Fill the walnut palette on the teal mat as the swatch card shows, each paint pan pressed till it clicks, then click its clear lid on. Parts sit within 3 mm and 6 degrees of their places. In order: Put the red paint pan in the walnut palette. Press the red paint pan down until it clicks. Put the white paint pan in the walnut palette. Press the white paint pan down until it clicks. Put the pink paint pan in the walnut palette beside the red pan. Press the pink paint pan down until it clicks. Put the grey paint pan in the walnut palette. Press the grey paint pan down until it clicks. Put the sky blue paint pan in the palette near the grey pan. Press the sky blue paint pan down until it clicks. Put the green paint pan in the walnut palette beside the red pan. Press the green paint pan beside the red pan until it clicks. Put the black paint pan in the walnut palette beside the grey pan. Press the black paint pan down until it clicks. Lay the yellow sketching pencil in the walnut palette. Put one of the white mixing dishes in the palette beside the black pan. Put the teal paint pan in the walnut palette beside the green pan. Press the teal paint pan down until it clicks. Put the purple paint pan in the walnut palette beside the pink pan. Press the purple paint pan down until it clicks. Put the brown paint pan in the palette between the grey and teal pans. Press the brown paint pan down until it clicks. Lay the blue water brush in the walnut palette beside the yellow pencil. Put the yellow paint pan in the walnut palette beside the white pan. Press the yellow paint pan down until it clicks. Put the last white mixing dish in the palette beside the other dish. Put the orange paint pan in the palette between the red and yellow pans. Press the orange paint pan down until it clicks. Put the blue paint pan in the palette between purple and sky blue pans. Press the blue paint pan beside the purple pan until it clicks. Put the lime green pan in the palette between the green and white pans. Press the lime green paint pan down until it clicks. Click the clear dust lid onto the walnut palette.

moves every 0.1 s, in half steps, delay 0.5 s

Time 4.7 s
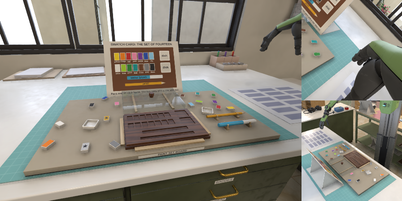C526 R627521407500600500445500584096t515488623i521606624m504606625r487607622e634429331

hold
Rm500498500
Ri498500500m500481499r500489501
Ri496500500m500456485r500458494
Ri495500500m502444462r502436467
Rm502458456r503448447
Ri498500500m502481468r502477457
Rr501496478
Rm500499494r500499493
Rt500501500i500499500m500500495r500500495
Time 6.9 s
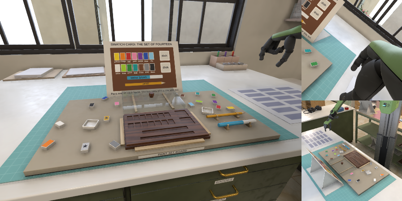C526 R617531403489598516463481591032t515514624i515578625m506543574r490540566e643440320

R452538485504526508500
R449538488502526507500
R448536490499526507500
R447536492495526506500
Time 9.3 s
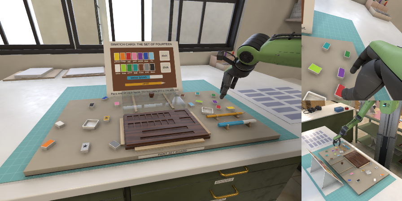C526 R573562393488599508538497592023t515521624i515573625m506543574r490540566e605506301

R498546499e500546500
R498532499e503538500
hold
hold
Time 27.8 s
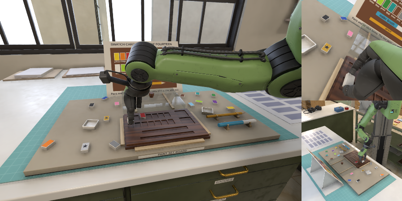C526 R482569356493600494482505598014t515528624i516568625m507545563r490543556e563519321

R500516500
R500508503
R502504504
R503500505
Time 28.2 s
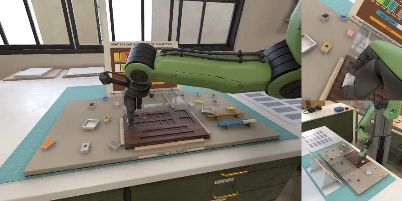C526 R482571356493600493483506598014t515528624i516568625m507545563r490543556e563520321

R503500505
R502500504500500500500
hold
R502500501
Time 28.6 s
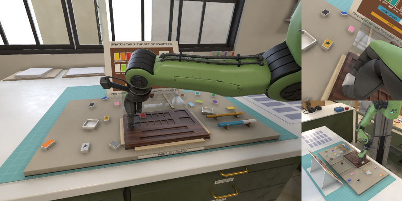C526 R482573356493599492484507599014t516528624i515567625m507545563r490543556e563520319

hold
Rt500509498i502492498
Rt500503499i501497499
Rt500499500i500501500
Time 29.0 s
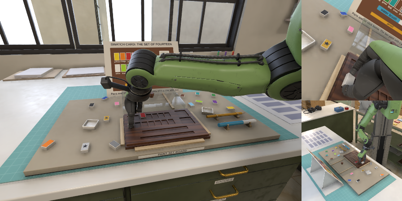C526 R482574356493599492484506599014t517527624i515567625m507545563r490543556e563520320

Rt500498500i499502500
Rt500497500i499503500
hold
Ri500501500
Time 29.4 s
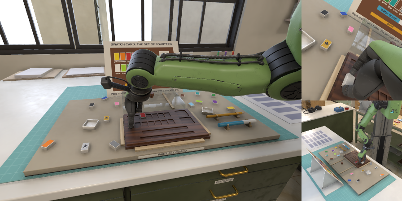C526 R482574356493599492484506599014t517527624i515567625m507545563r490543556e563520320

R500500500t500498500m500499503r500499503
R500498500500500500500t499498500i500501500m500499506r500499505
R500486500r500499505
R500474494502502501500m500500506r500499505
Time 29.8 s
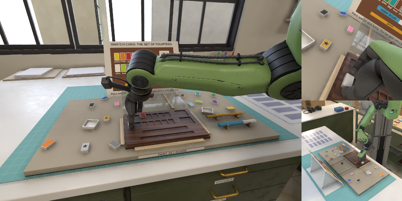C526 R482574356493599492484506599019t516524624i515570625m507545563r490543556e563520320

R502476470498502509500m500500506r500499504
R504488449493502515500m500500502r500498504
R507502458494500513500m500500502
R503512484m500500502
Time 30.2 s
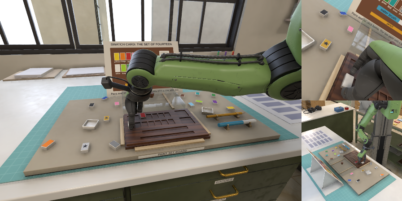C526 R482573357493599493485506599021t516522624i514571625m507544567r490542560e563520320

R502524501497500500500
R500530506
R500520503
R501514498i501503502
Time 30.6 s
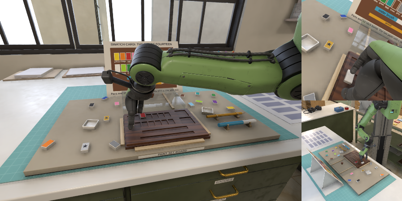C526 R482570350486599491485507599022t516521624i514572625m507544572r490540565e566519319

R500494497500500497500
R500474497501500498500i500504502
R498474496
R500486494500500500500i499500500
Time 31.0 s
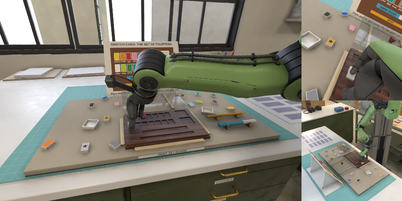C526 R483572350484598490485508599020t516521624i515569624m507543574r490540566e568520318

Ri500499499
hold
R496500507501500498500t499498500i500502500
R480494538507498495500i500502500
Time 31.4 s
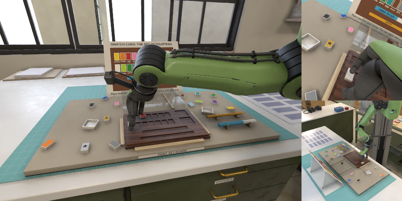C526 R483569350485598491485507599022t516521624i515573626m507543574r490540566e568519319

R462488573512494492500
R451490595515494492500t500499500
R452494603514496493500
R455498606511498493500
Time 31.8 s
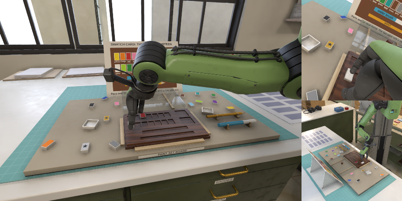C526 R483568349485598491485507599022t515521624i515572625m507543574r490540566e568519319

R457500606510498495500
R457502606508498496500
R459508607507498498500
R464524595504496495500
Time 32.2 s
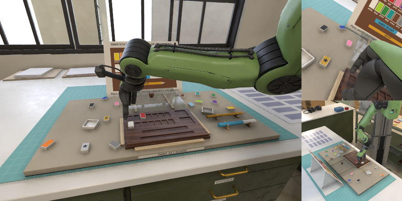C526 R475567364490600498482500598024t515520624i515574625m507543574r490540566e559519323

R472538576500494494500
R484544547497494495500
R496538520497496497500
R503524503498498499500
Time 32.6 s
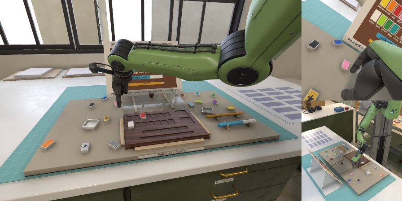C526 R466568386494600504481495598025t515519624i515574625m507543574r490540566e545517329

hold
hold
hold
hold
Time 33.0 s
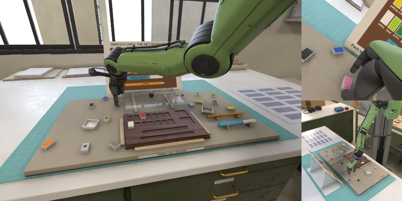C526 R460576399498600503477497597025t515519624i515574625m507543574r490540566e529513332

hold
R502498501
R500498503
R500500503
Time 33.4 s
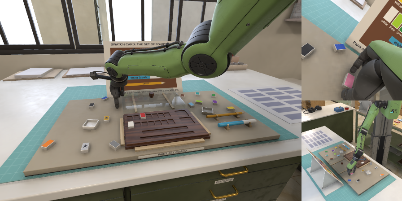C526 R461577399498600502477497597025t515519624i515574625m507543574r490540566e527513332

hold
hold
hold
Rt500508500i500492500
Rt500503500i500498500
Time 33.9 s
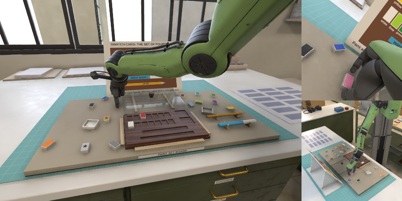C526 R461577400498600503477497597025t515519624i515574625m507543574r490540566e527513332

Rt501507499i501493499m500500499r500501499
Rt500504500i500495500m499500500r500500501
Ri500496500r500500501
Rt499500500i499500500m500500501r500500501
Rt501505499i501495499m500500499r500500498
Rt501510497i501490497m500500497r500500497
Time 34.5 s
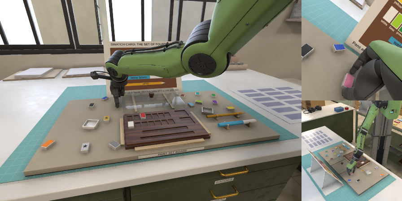C526 R461577400498600503477497597018t515524624i515570625m507543574r490540566e527513332

R500492500501500498500t501511497i501489497r500500497
R500474497501500496500t501513497i501488497m500500497r500500497
R502456494502500491500m500500497r500500497
R507444485500500487500m500500497r500500497
R510452485500500487500t501512497i502488497m500500497r500500497
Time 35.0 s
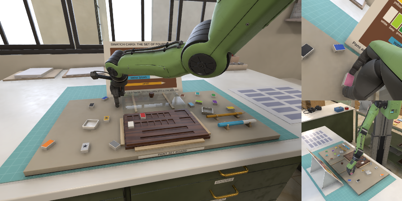C526 R461577400498600503477497597016t515526624i515568625m506543574r490540566e527513332

R505474491499500492500
Rm500500497r500501497
R498500499
Rm500500497
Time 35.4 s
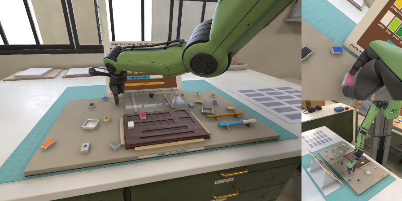C526 R461573399501600503477497597014t515527624i515567625m506543570r490540562e528513333

Rm500501498r500501499
B500500496
B500500484
Rm500501499r500501499 B500500472
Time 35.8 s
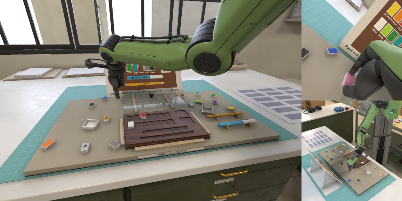C526 R463566397507600503476499597013t515527624i516567625m506544567r490540559e529512333

R502500501 B500500470
B500500482
hold
hold
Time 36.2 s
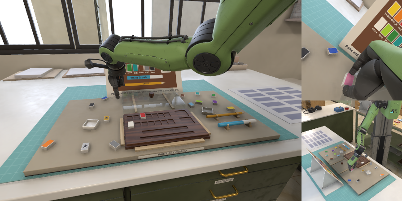C526 R463566397507600503477499597014t515527624i516567625m506544564r490542557e530512333

R519492466501500496500 B500500500
R543486434502498491500
R561490416501498490500
R560496414498498490500
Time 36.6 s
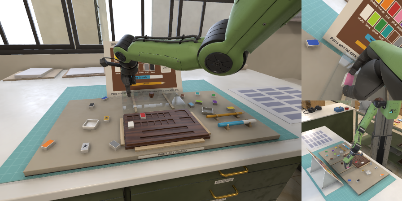C526 R475567403507600503483499599014t515527624i516567625m506545563r490543556e537512335

R555504413495498490500
R553510416495498490500
R549522424494498492500
R542530438493498496500
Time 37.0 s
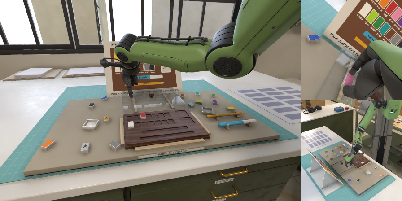C526 R479565397510599503483498599014t515527624i516567625m506545563r490543556e543514333

R524524463
R507512485
hold
R498502499
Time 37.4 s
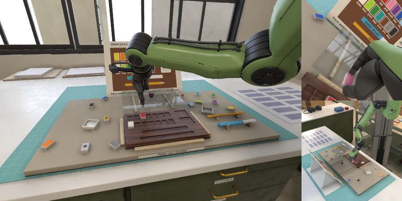C526 R491565380516599502481501598014t515527624i516567625m506545563r490543556e559517328

hold
R503510497499500502500
R503520497
R503522497497502503500
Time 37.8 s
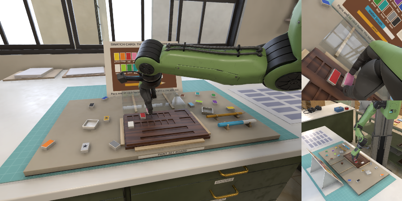C526 R497569371517599499480504598014t515527624i516567625m506545563r490543556e565517325

R500516500
R499510502
R497504503
R495500503
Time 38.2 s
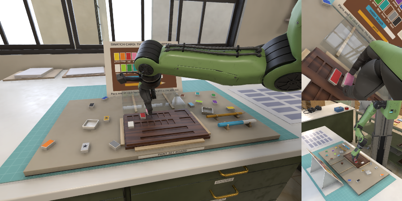C526 R497570371517599499480505598014t515527624i516567625m506545563r490543556e565518325

R493500505
hold
hold
hold
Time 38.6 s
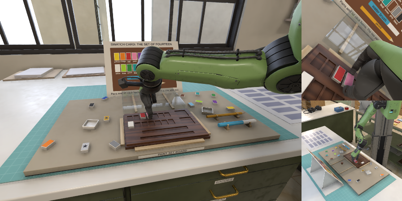C526 R497574371516599498481506598014t515527624i516567625m506545563r490543556e565518324

Rt501506499i501494499
Rt500499500i500499500
Rt500499500i500502500
Rt500498500i500503500
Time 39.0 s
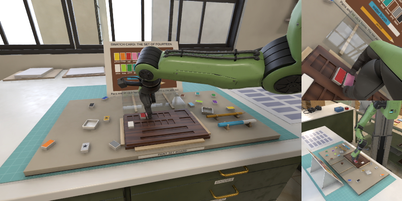C526 R496574372516599497481506598015t515527624i515567625m506545563r490543556e564518324

Rt500498500i500503500
hold
Ri500502500
hold
R500494500
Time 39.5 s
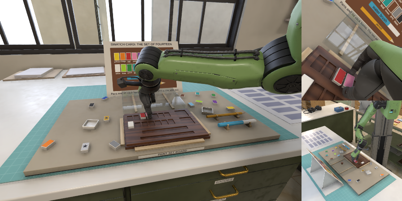C526 R496574372516599497481506598017t514524624i515568625m506545563r490543556e564518324

R500480500501500498500
R504474485499500492500m500499502r500499502
R510478461493498484500t501499500m500499506r500499505
R509494455489496482500i500501500m500498507r500498507
R505506473m500499507r500498506
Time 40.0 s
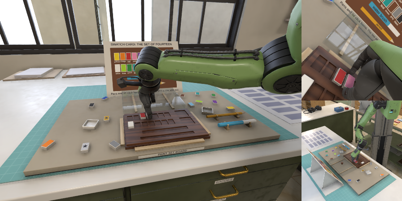C526 R496574372516599497481506598020t514523624i515570625m506545563r490543556e564518324

R500518494497498497500m500500506r500499505
R500526503497500500500
R500524503r500500502
R503522500497500500500m500500501
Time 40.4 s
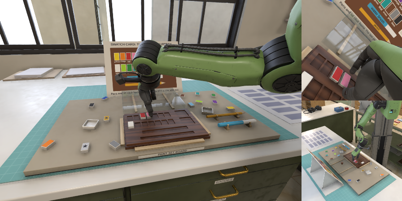C526 R497570368521598496481508598020t514523624i515571625m506544565r490542558e564519324

R503506497498500499500i500503501
R501484496500502497500i500504502
R497474497
R497478497501500498500
